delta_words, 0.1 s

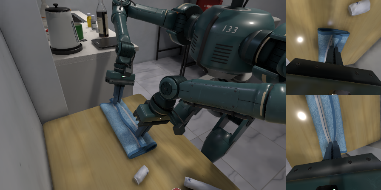R -93 423 558, -16 91 -38, -82 -33 -47, 4. L 7 420 382, -40 91 7, -82 -32 -47, 3. Base. Camera 475, 2 57 82, 100 -4 0

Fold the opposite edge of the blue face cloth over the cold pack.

R down 1 tipaway 0 close 3 L right 1 down 2 tipaway 0 close 2 B500500500
